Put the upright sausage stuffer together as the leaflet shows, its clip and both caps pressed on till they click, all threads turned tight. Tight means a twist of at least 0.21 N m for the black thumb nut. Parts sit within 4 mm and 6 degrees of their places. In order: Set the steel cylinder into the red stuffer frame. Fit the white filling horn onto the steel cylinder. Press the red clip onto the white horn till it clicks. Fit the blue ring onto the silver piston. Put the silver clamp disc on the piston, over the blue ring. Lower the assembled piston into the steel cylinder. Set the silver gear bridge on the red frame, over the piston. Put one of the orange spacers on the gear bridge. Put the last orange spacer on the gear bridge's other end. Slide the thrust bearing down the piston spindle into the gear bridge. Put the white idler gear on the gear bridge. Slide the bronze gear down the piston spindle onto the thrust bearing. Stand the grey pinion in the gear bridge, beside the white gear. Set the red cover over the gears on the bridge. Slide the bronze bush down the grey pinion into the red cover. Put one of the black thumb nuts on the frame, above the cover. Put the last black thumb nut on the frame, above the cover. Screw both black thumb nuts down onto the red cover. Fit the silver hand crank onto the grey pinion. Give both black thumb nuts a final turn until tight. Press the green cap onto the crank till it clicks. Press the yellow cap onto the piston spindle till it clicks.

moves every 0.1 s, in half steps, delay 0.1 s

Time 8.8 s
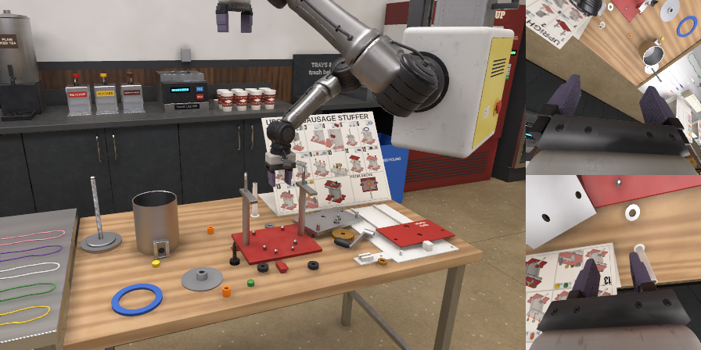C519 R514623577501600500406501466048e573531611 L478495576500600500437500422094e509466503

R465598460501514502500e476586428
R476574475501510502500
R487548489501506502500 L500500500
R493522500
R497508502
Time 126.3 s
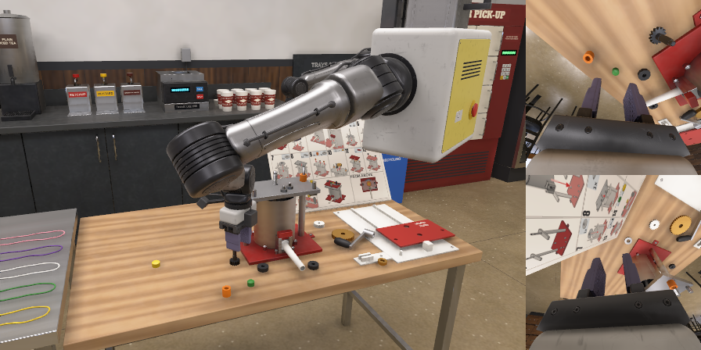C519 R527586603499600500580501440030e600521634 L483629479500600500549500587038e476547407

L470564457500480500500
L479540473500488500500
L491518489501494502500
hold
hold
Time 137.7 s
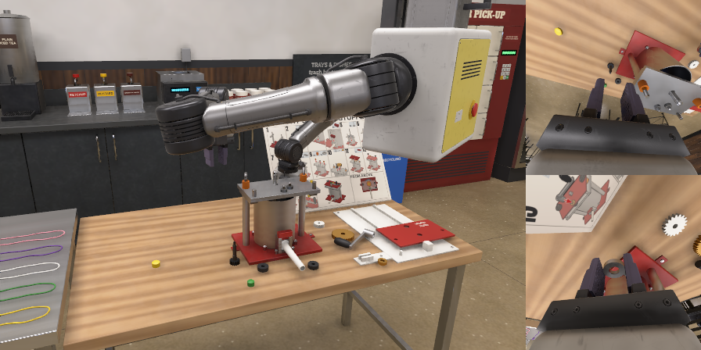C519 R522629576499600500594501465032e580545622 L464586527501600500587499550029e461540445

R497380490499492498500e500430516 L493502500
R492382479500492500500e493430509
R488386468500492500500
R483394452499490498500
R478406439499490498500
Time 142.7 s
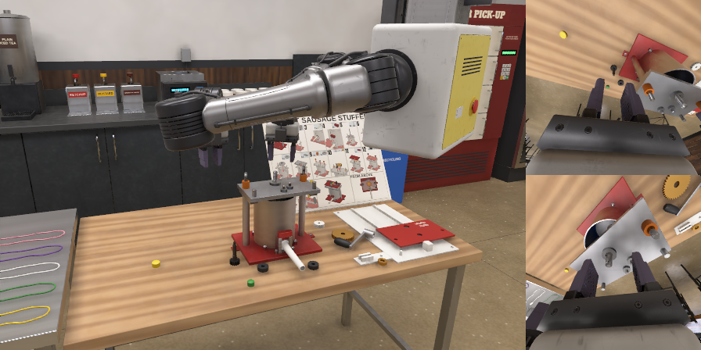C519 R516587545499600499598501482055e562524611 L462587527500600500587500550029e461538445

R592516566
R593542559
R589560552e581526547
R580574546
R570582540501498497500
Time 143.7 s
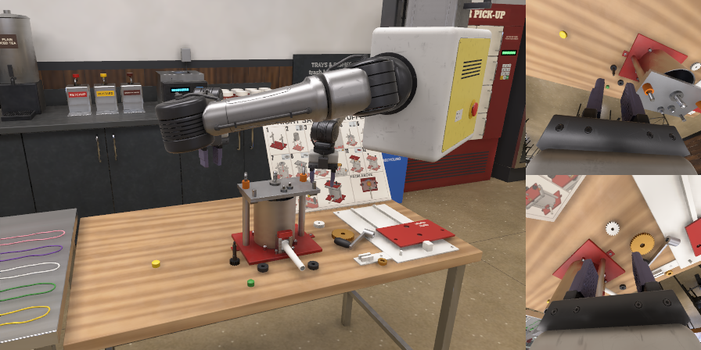C519 R551620568500600500598500482055e594542630 L462586527500600500587500550029e461539445

R496608509
R499582505
R500554504
R499524503
hold
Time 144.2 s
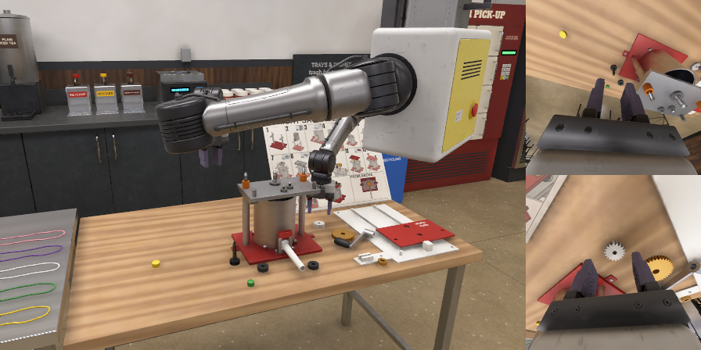C519 R550645570500600500598500482055e594556625 L462586527500600500587500550029e461540445

hold
R499506498
R501516497
R501528495
R502536492
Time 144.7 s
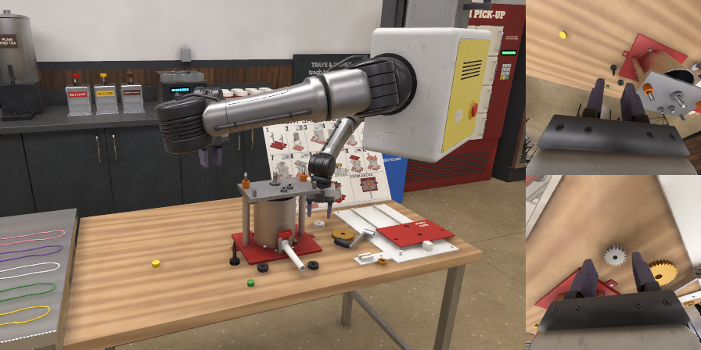C519 R550647570500600500598500482055e593557625 L462587527500600500587500550029e461540445

R501536495
R501528497500500500488
R500518500
R500510500
R500506500
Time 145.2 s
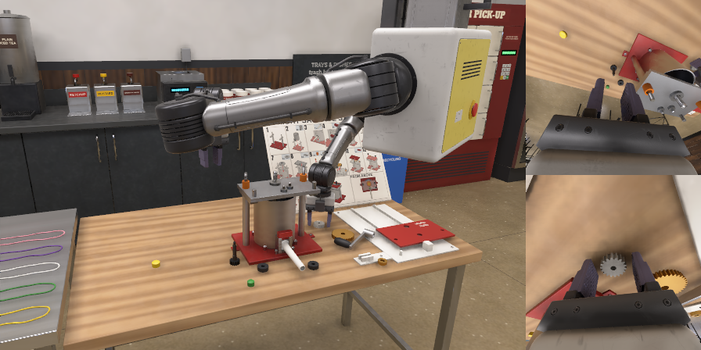C519 R550655569500600500598500482055e593562622 L462587527500600500587500550029e461540445

hold
hold
R498500501500500500481
hold
hold
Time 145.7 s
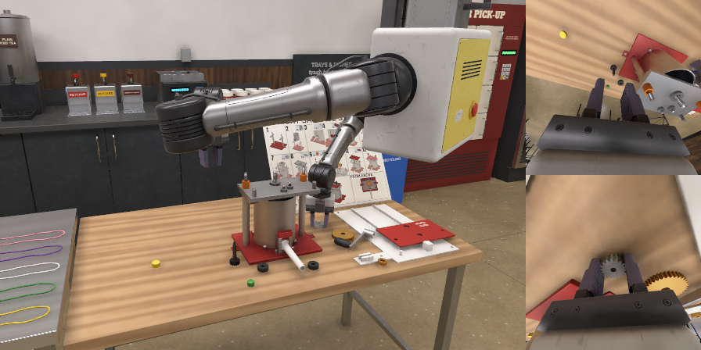C519 R550655569500600500598500482034e593563622 L462587527500600500587500550029e461540445

hold
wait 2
R502494499
R502484499
R500466500
R498444501e496462516
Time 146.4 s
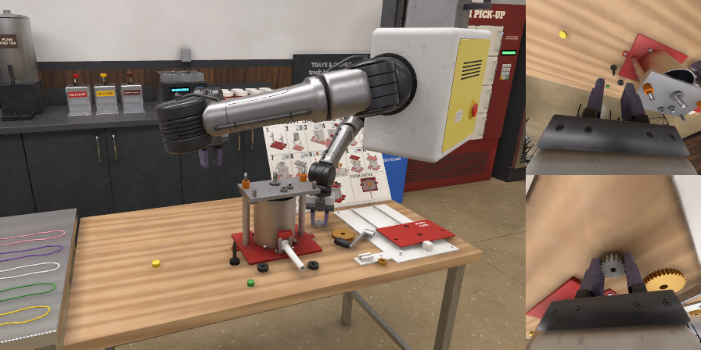C519 R550653569500600500598500482033e593562622 L462587527500600500587500550029e461540445

R500418500
R501398497500498500500
R501384497502496499500
R501378497502496499500
R501374497499496498500e502422520
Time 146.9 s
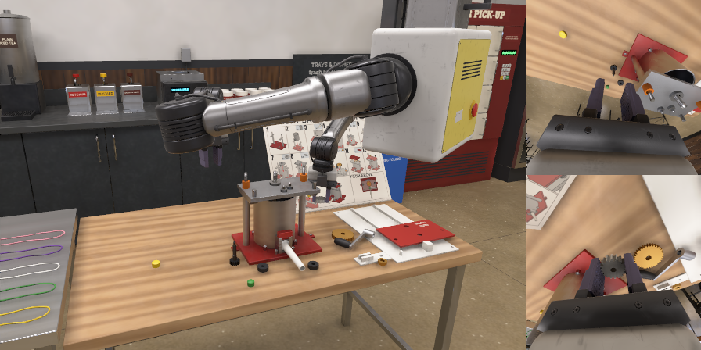C519 R550628569499600501599501484033e593549628 L462587527501600500587500550029e461540445

R501374495499496498500e502416520
R501374495499496498500e501414513
R501376495500496500500
R498378492500494500500
R491390484499494498500
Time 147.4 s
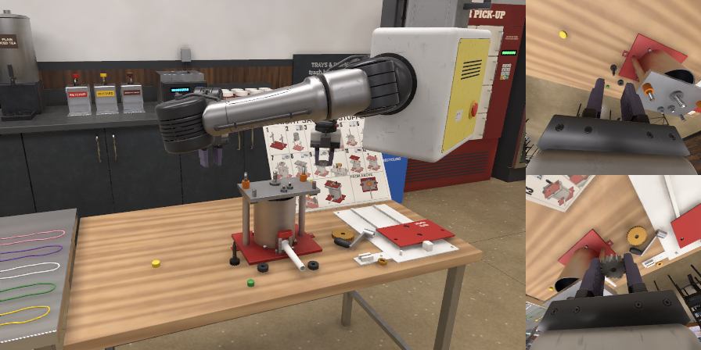C519 R551595567499600500599501487033e594527632 L462586527500600500587500550029e461539445

R473420462499490498500
R453456440500488500500
R435488417500486500500
R426510406500484500500e383504427
R424524403500482500500
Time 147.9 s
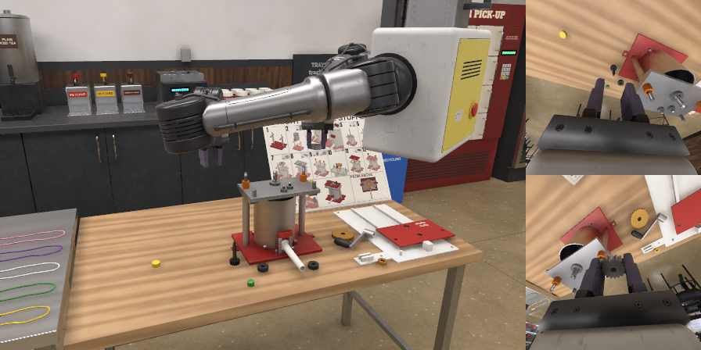C519 R540581553500600500600500498033e581517625 L462587527500600500587500550029e461540445

R425532405498482501500
R432544412498482501500
R439550424498484501500
R455544447498486501500
R473532470501490502500
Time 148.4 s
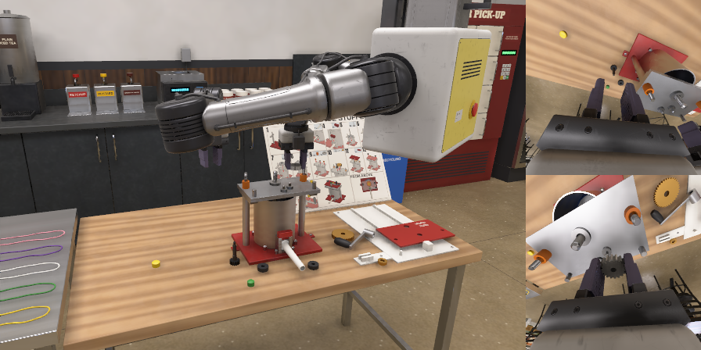C519 R522592530501600500599499514033e554526602 L462587526500600499587500550029e461539445

R488518488
hold
hold
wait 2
R498506501497500499500
R499512503
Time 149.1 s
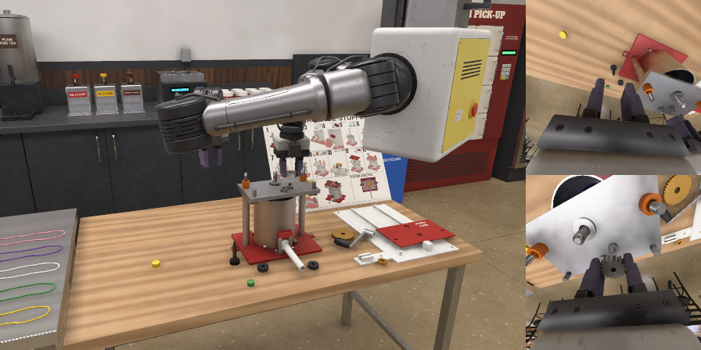C519 R520595528500600501599500516033e553528600 L462587527500600500587500550029e461539445

R500520507497502499500
R500524507
R500524504
R501520502500502500500
R500516500
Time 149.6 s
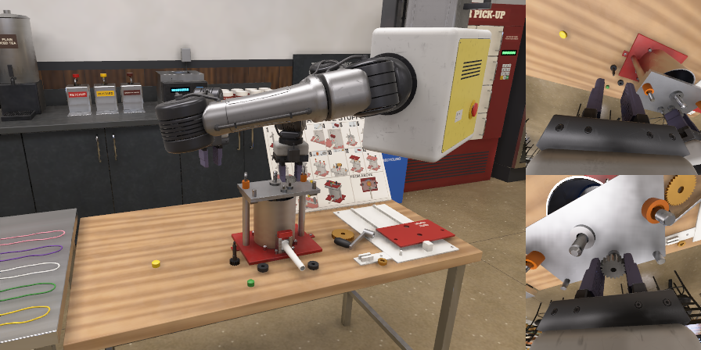C519 R520599529500600499599500515033e554531601 L462587527500600500587500550029e461539445

R498514501
R499514498
R499508498
hold
hold
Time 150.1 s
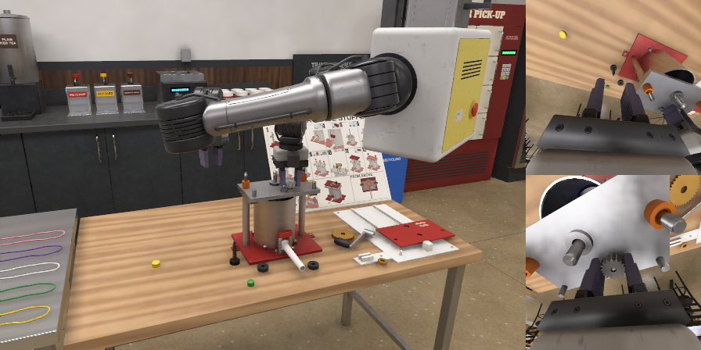C519 R520603530500600499599500515033e554533601 L462587527500600500587500550029e461539445

R500502500500500500513
hold
hold
hold
hold
hold
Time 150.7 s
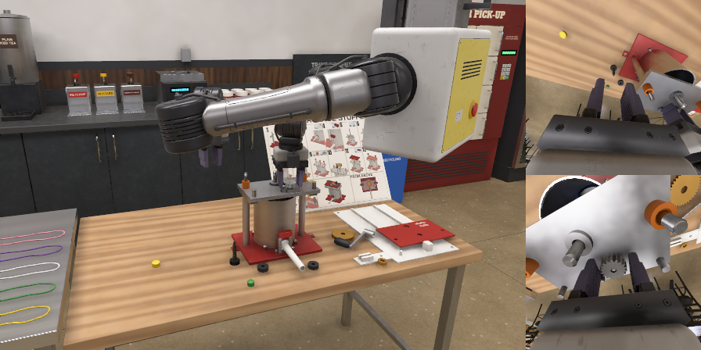C519 R520603530500600499599500515046e554533601 L462587527500600500587500550029e461539445

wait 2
R500492500
R500480500
R504462502e501472506
R511448507500498500540e505458513
R527436514500498500540
R547432521500498500540
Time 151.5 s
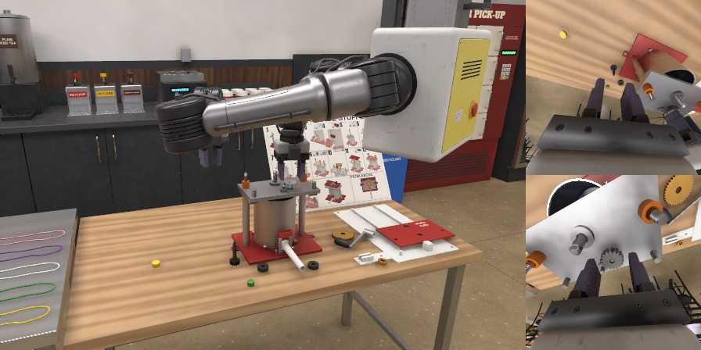C519 R522594531500600499599500515046e555526604 L462587527500600500587500550029e461540445

R568436529500498500540
R583450539499498498540
R596482545499498498536
R604516546500498500500
R596550541500496500500
